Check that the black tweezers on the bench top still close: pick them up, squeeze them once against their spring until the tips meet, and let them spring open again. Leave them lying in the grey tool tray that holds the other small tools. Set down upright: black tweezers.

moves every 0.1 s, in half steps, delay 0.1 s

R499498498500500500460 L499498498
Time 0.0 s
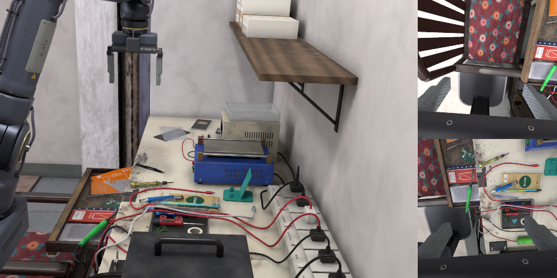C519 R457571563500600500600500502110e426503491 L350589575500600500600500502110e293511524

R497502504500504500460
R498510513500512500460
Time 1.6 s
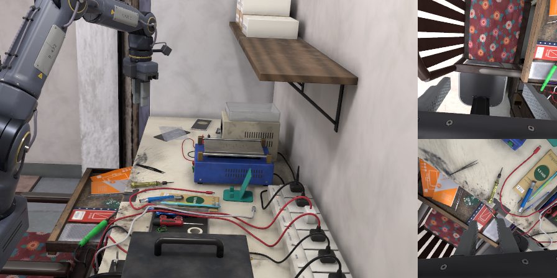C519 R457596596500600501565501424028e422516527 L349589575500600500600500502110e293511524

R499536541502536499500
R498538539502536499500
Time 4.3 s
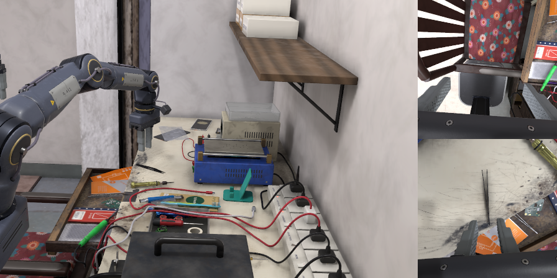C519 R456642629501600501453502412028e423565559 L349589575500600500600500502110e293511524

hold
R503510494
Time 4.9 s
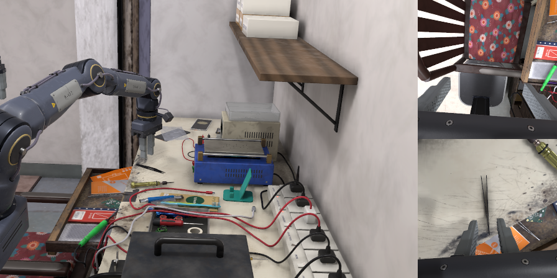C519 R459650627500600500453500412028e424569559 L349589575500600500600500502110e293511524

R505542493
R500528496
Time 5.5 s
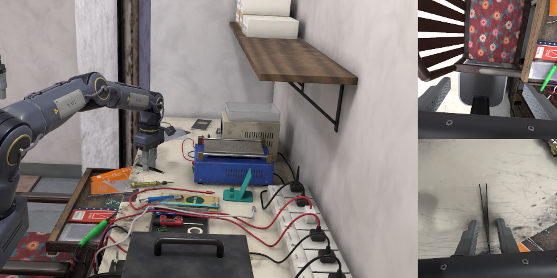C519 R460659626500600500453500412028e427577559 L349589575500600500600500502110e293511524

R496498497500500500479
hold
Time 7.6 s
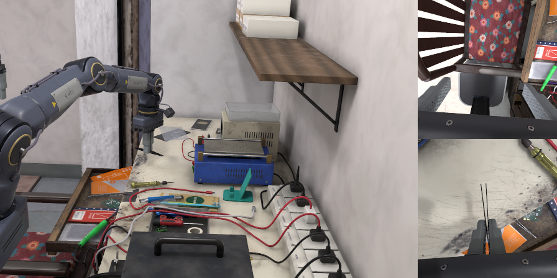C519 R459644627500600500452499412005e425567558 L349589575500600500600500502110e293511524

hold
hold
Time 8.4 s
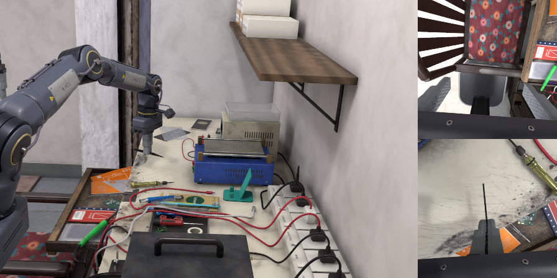C519 R459644621500600500458500409001e423559557 L349589575500600500600500502110e293511524

R503486397500474500500
R509490396497472499500
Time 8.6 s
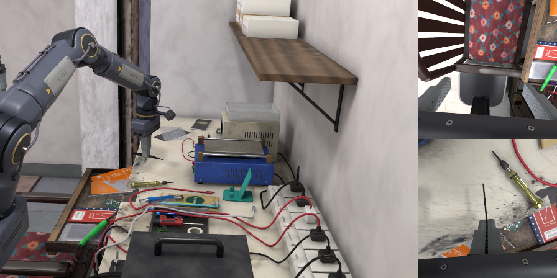C519 R459642610500600501466501406001e421548554 L349589575500600500600500502110e293511524

R515492395497472499500
R521494397500472500500
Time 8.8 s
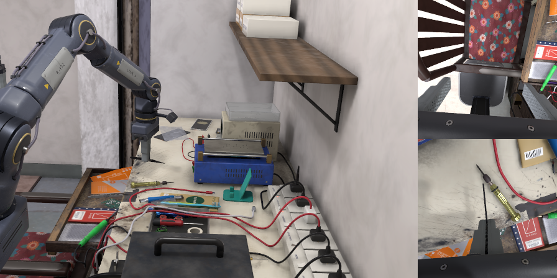C519 R460642599500600500477500403001e421539549 L349589575500600500600500502110e293511524

R526494399500474500500
R530496401498474501500
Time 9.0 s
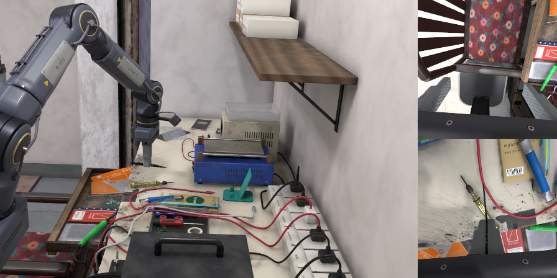C519 R463641588500600501488501401001e424533543 L349589575500600500600500502110e293511524

R534496401498472501500
R539498401498472501500
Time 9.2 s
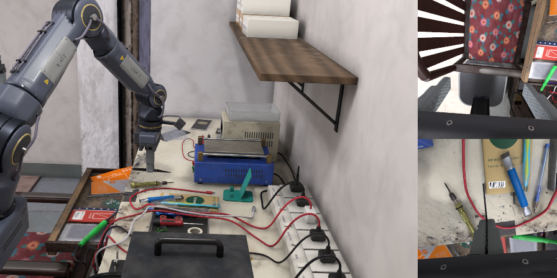C519 R467641577500600500498500400001e427528538 L349589575500600500600500502110e293511524

R539498401500474500500
R538498404500474500500
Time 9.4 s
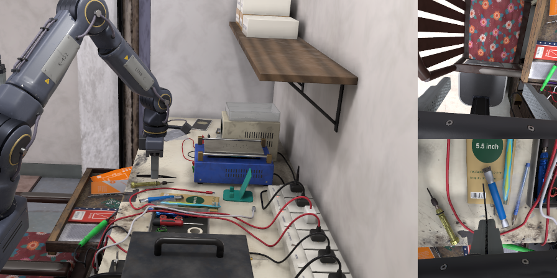C519 R471641567500600500508500400001e432525532 L350589575500600500600500502110e293511524

R539496401499472498500
R538498404499472498500
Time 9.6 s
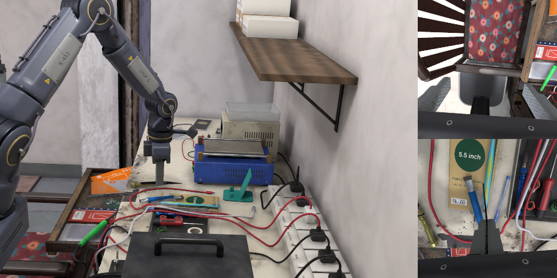C519 R476641556500600500518501402001e436522526 L350589575500600500600500502110e293511524

R539498401500474500500
R538498404498474501500
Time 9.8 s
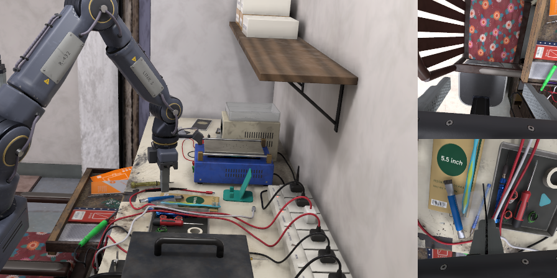C519 R480641546500600500529500404001e439520520 L349589575500600500600500502110e293511524

R539504405498476501500
R534514410500480500500
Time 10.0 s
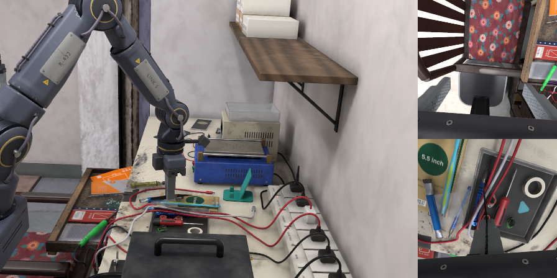C519 R484641535500600500538500407001e443519515 L350589575500600500600500502110e293511524

R525518431
R515516456499496498500
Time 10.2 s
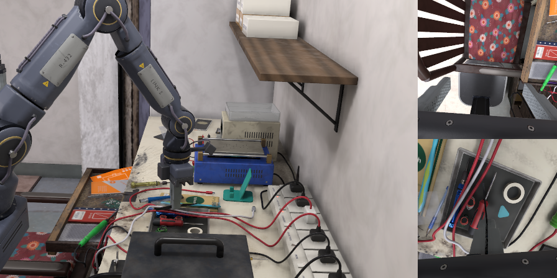C519 R488643526500600500544500410001e446520510 L350589575500600500600500502110e293511524

R507510478
R501502493
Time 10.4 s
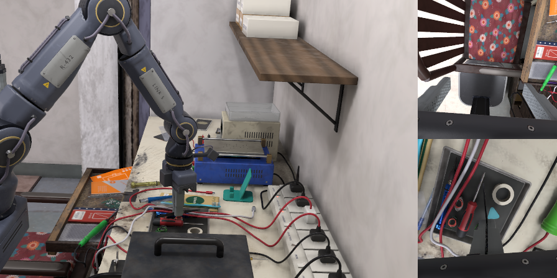C519 R490645522500600500545500410001e448521509 L350589575500600500600500502110e293511524

hold
hold
R495518496
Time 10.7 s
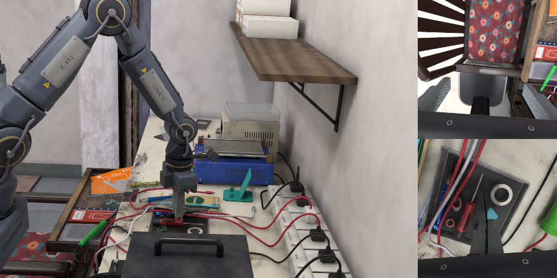C519 R490645522500600500545500410001e449521509 L349589575500600500600500502110e293511524

R494536492
R495546491
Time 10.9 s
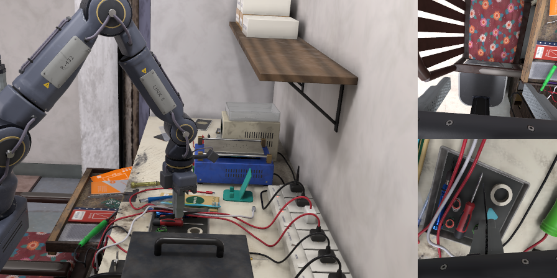C519 R489647522500600500545500410001e450522509 L349589575500600500600500502110e293511524

R497544495
R498534496
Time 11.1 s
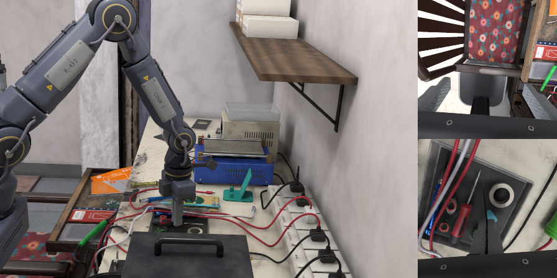C519 R489652521500600499545500410001e452525511 L350589575500600500600500502110e293511524

R497522499
R497510499
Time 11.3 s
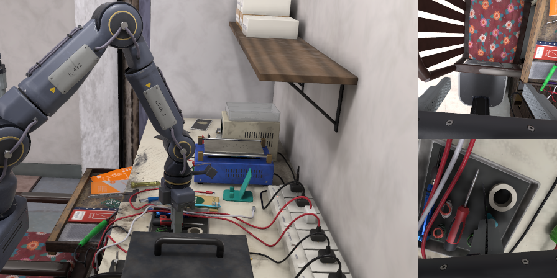C519 R489657521500600499544499410001e454528512 L350589575500600500600500502110e293511524

hold
hold
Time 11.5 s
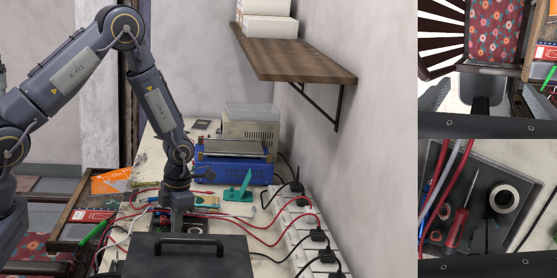C519 R489658521500600499544500410001e455529512 L349589575500600500600500502110e293511524

R499498498500500500512
hold
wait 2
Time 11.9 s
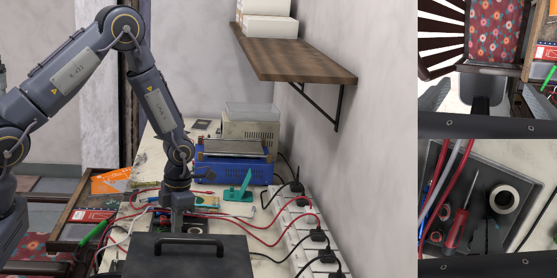C519 R489658521500600499544499410001e455529512 L349589575500600500600500502110e293511524

hold
hold
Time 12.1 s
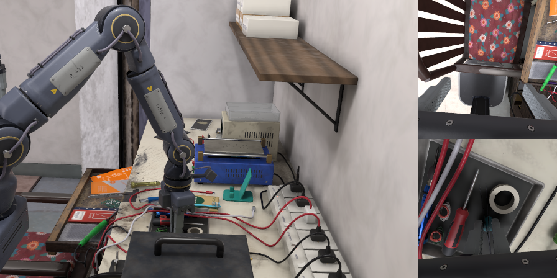C519 R489658521500600499544499410013e455529512 L349589575500600500600500502110e293511524

R497494499
R499482498
R499464498502500499540
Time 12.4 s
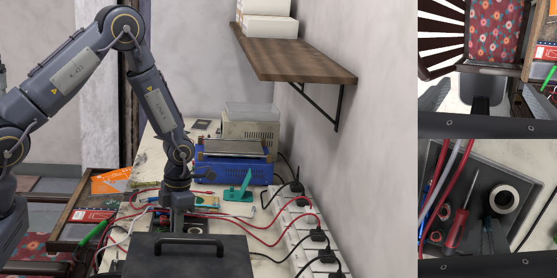C519 R489658521500600499544499410013e455529512 L350589575500600500600500502110e293511524

R499438498502500499540
R496420500500500500540
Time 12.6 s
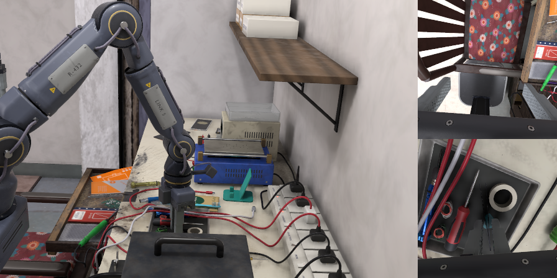C519 R489654521500600500544500410013e453526511 L350589575500600500600500502110e293511524

R484412499498500501540
R472410499500500500540
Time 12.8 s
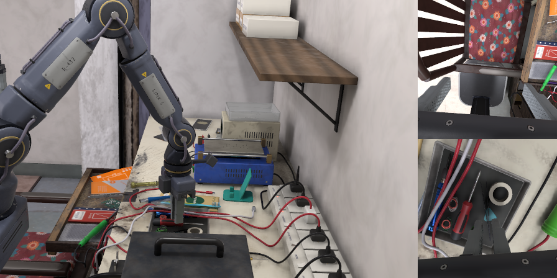C519 R489646521500600500544500410013e449521508 L349589575500600500600500502110e293511524

R455424496500500500536
R442438496
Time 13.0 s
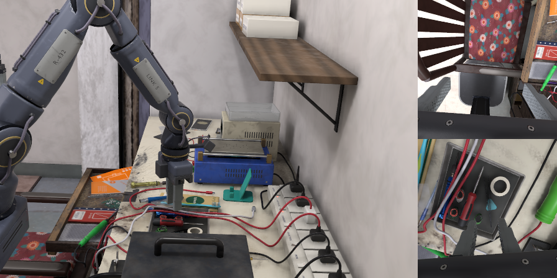C519 R486636521501600500544500410038e443514504 L349589575500600500600500502110e293511524

R447454498
R463472499
